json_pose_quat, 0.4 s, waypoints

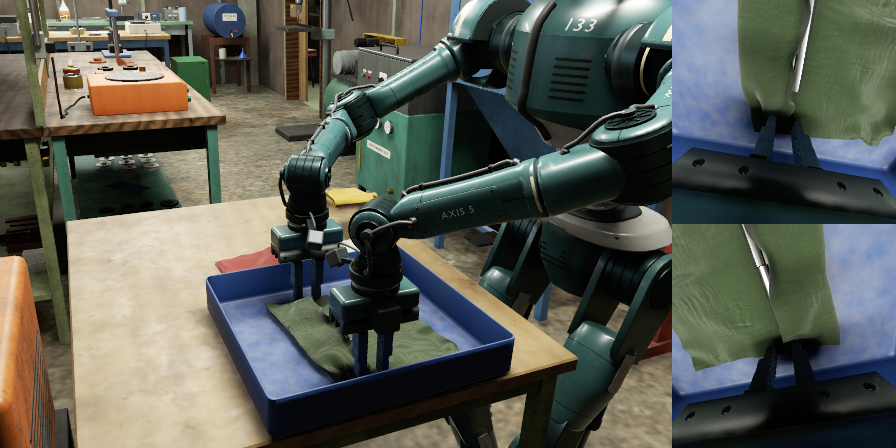R 513 -79 27, 0 0 -100, 100 -6 0, 22. L 521 153 27, 0 0 -100, -100 7 0, 22. Base. Camera 891 757 518, -43 -83 -37, -89 45 2
{"right": {"position": [0.513, -0.079, 0.027], "rotation": [0.002, 0.727, 0.687, -0.001], "gripper": 0.022}, "left": {"position": [0.521, 0.153, 0.027], "rotation": [0.002, -0.680, 0.733, -0.001], "gripper": 0.022}, "base": [0.000, 0.000, 0.000]}

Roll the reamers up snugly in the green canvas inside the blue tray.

{"right": {"position": [0.513, -0.079, 0.021]}, "left": {"position": [0.521, 0.153, 0.021]}}
